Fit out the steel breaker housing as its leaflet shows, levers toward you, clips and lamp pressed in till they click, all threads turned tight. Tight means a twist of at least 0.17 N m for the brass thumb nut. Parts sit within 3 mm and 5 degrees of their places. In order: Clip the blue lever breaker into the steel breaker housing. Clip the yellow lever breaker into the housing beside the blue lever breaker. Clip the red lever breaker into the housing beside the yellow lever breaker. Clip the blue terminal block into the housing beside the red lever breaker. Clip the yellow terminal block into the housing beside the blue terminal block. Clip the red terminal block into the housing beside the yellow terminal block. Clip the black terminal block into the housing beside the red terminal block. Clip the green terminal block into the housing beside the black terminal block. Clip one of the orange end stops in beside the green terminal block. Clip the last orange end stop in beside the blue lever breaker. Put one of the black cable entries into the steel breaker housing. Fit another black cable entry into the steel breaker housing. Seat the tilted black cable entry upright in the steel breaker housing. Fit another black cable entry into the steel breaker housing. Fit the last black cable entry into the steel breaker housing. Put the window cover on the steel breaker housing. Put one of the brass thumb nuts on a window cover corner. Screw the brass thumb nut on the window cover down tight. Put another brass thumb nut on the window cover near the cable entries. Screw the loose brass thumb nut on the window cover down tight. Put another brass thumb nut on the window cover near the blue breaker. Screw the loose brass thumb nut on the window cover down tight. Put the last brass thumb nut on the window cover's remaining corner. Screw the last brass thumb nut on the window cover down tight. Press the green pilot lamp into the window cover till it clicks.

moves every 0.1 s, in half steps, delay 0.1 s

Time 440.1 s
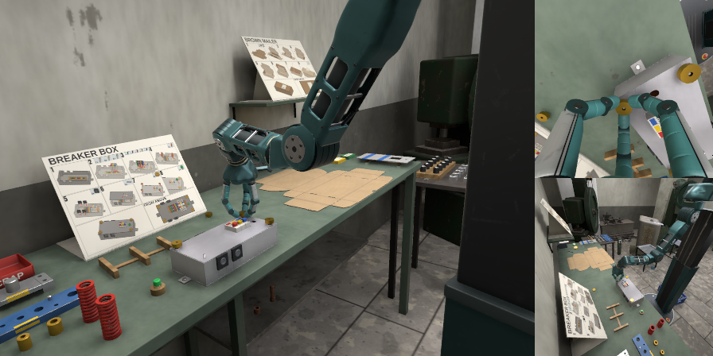C515 R480589485500600500468500405017t500484650i513508651m484509651e520529421

R499494503500570500500
R499494503500562500500
R499494503500548500500i468483474m535479470
R499492503500530500500i468483474m535479470
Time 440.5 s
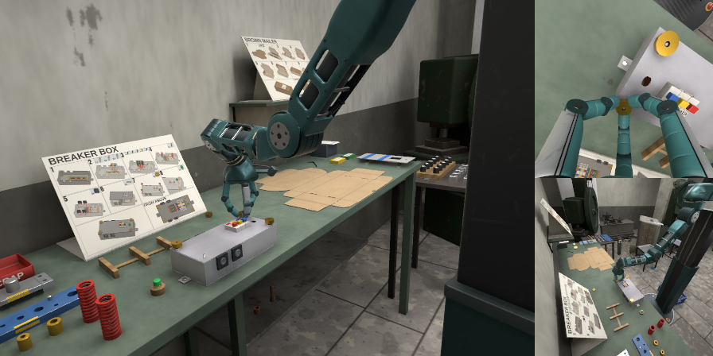C515 R480589484500600500429500430017t500484650i513508651m484509651e514523426

R499492503500514500500i468483474m535479470
Ri468483474m535479470
Ri468483474m535479470
Ri468483474m535479470
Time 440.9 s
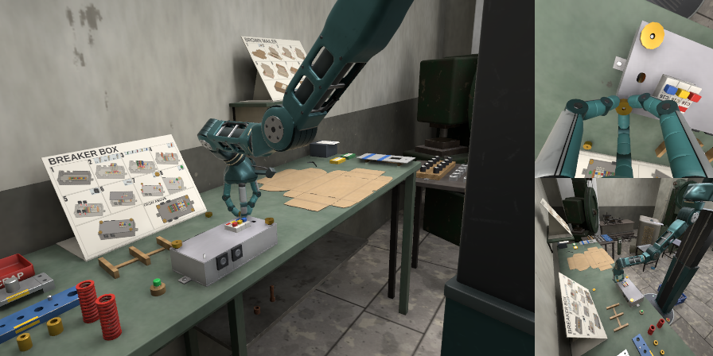C515 R480589484500600500422500437017t500484650i513508651m484509651e513522427

R498494505500504500500i468484475m535479470
R498494505500512500500i468484475m535479470
R499494503500524500500i468484474m535479470
R500494504500534500500i468484474m535479470
